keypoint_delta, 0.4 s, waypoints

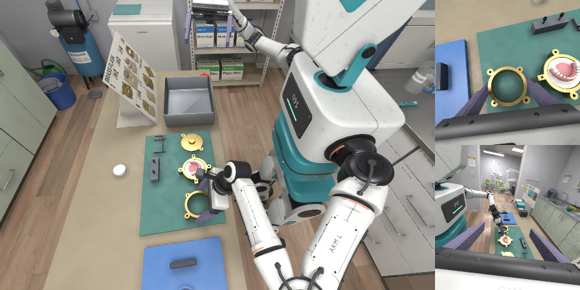R -22 328 691, -6 33 -94, -100 -1 6, 128. L -38 709 258, -44 90 -3, -8 0 100, 100. Base. Camera 1615, 3 80 60, 100 -4 0

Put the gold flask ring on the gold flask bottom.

R500500500 L500497500501501492499501508 B500500500
